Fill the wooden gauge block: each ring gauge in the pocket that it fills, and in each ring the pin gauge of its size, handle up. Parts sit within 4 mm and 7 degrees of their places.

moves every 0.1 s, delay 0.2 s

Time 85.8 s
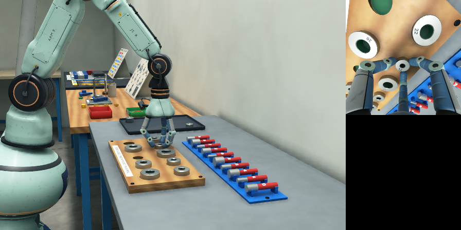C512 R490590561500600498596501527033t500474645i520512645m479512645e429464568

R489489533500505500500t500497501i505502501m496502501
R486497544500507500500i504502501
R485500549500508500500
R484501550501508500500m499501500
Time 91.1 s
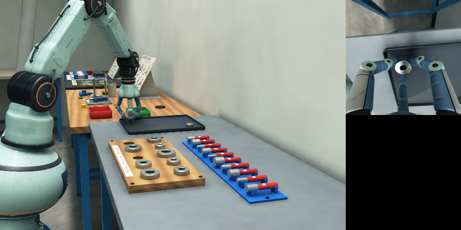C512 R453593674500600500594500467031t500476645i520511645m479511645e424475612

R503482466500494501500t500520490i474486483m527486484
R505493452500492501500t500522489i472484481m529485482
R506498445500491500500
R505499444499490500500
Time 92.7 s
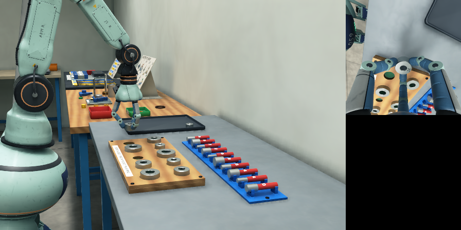C512 R462583593500600502599500516030t500477645i520511645m480511645e407456571

R503499470499495500500
R502500482498497500500
R502500492
hold
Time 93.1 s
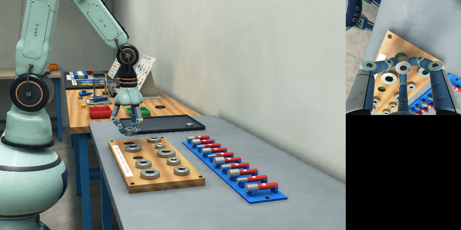C512 R463583575500600501597500526030t500477645i520511645m480511645e405456569

hold
hold
hold
hold
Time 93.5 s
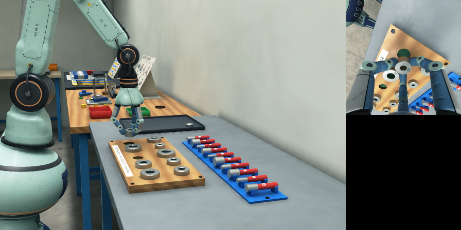C512 R464583573500600500596500527030t500477645i520511645m480511645e405456569

hold
R498504502
R497508504500500499500
R496511504
R497511504500500499500
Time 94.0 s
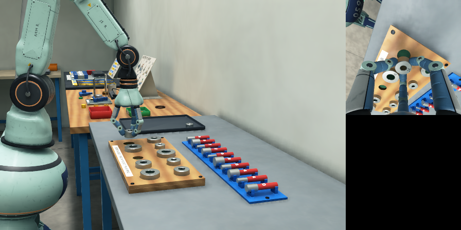C512 R463584573500600499596500527030t500477645i520511645m480511645e406456569

R499510502i470486480m529486482
R500509501
R500507500
R500506500
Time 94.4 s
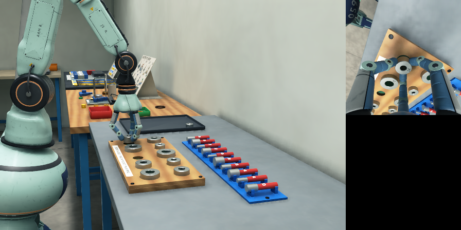C512 R462589574501600499596499527030t500477645i520511645m479511645e409457570

hold
hold
hold
Rt500516492i477488486m523490488
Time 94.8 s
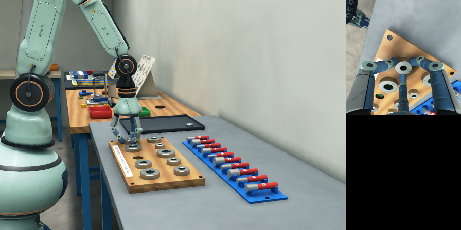C512 R462591574501600499596499527030t500477645i520511645m479511645e411457570

Rt500506498i491496497m508496497
R500499500t500499500i501500500m499500500
R500497500t500497500i502501500m498501500
R500493500t500495500i504502500m496502500
R501488501t500493500i506504500m494504500
R506483507500498500500t500494501i506504501
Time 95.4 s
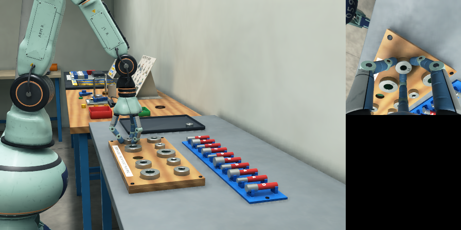C512 R462591574501600499596499527035t500475645i522512645m477512646e411457570

R513480516500496500500
R523486528500494500500t500498501i502501501
R531493538500492500500
R534497542500491501500
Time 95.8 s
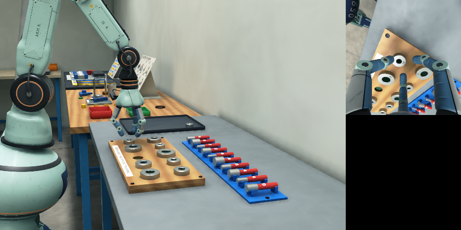C512 R465584578502600499595498530048t500468646i528516646m472516646e407456570

R534498542500490500500
R534498542501490500500
R534499542501491500500
R535500542501491500500
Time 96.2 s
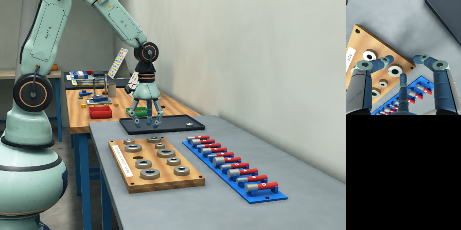C512 R479581595501600499591500542050t500467646i529516647m471516646e418460575

R535501543501491500500
R534502542501491500500
R534503542501490500500
R534504541501490499500
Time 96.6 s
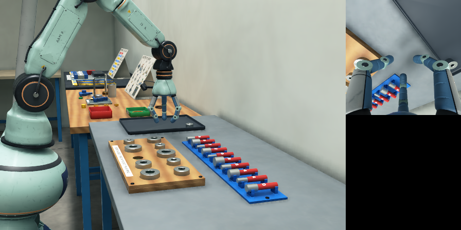C512 R494581614500600499584500555050t500467646i529516647m471516646e431467584

R533505541501491499500
R529506536500493500500
R524506530500494500500
R517504521501495499500
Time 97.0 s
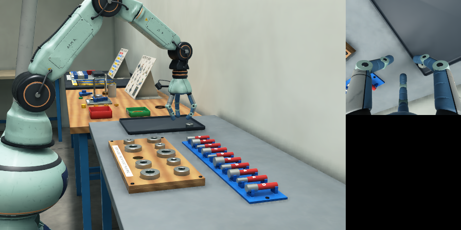C512 R509583632500600500575500566050t500467646i529516647m471516646e443478594

R511503513501497499500
R505501506
hold
hold
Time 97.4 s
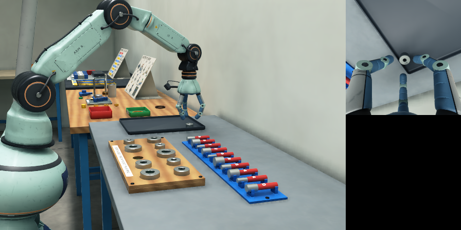C512 R517585642500600499570501571050t500467646i529516647m471516646e449487600

hold
hold
hold
hold
R500505500t500504500i496498500m504498500
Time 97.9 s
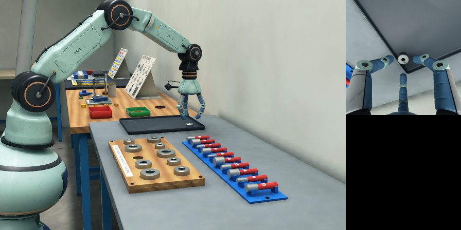C512 R517585643500600500570500572050t500467646i529516647m471516646e449487601

R501510499500499500500
R501515499t500505500i496498500
R500517500t500501500i499499500m501500500
R500515500t500505498i493496497m506497498
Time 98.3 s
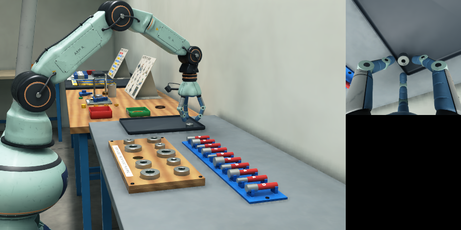C512 R517588643500600500569500572043t500471646i525515647m474515646e450488601

R500511500t500501500i499499500m502499500
R500506500t500504499i495497498m504497499
R500503500t500507498i490494497m509495497
R500501500t500497501i502501501m499501501
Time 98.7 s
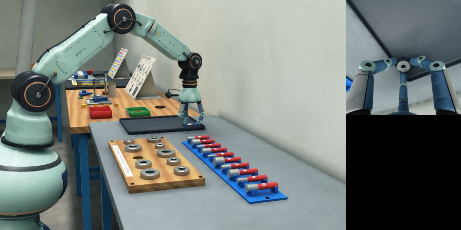C512 R517593643500600500569500572035t500475645i522513645m478513645e452490602

Rm496502502
Rt500499501i499500501m501500501
Rt500509497i487493495m512493495
R500501500t500518493i477487488m522487488
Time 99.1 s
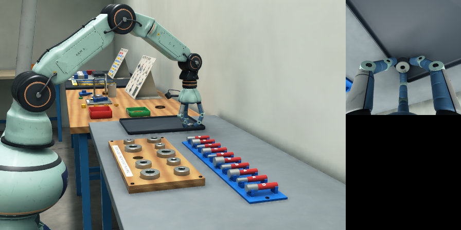C512 R517594643500600500569500572035t500475646i522512646m478513646e452490602

R500501500t500518492i478487487m522487487
R500501500t500515493i482490489m519489489
Rt500515493
R500500500i482489489m520488489
R500499500t500517492i480488488m521487487
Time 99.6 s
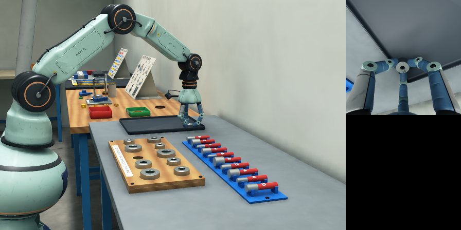C512 R517594643500600500569500572025t500479645i516509644m482511645e452490602

R500498500
R500494500t500518491i479488487m522486486
R500488499t500519491i478487486m523486486
R498480495500501500500t500519490m524486485
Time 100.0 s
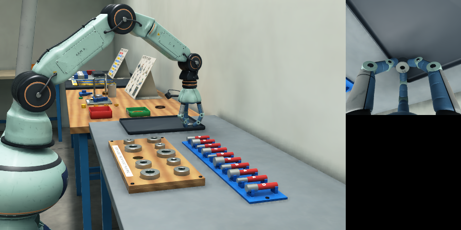C512 R517594643500600500569500572025t500479645i516509644m482511645e452490602

R495475487500502500500t500520490i478487485
R489482472500504500500t500522488i475485482m527484482
R484492459500506500500
R481498452500507501500
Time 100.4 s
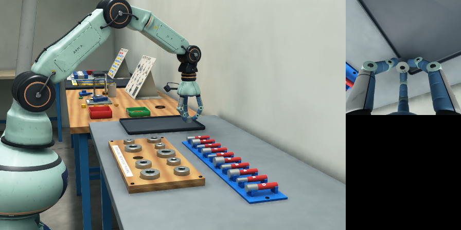C512 R516585639500600500571500571024t500479645i516509644m482511645e449486599

R480499450500506501500
R480499450500506500500
R480499451499507500500
R481499452499507501500
